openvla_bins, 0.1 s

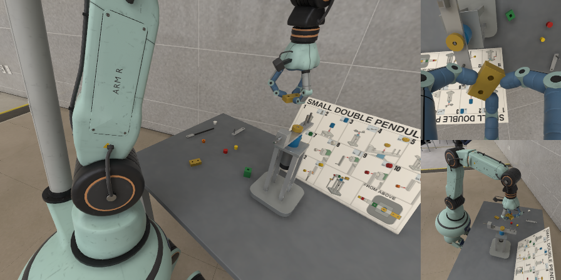R 229 -118 554, 6 79 61, -17 -59 79, 28, tips 0 -26 133, 16 11 131, -17 11 131. Base. Camera 529, 4 -83 -56

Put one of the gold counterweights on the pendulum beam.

140 130 125 125 100 115 24 128 128 128 128 128 128 128 128 128 128 128 128
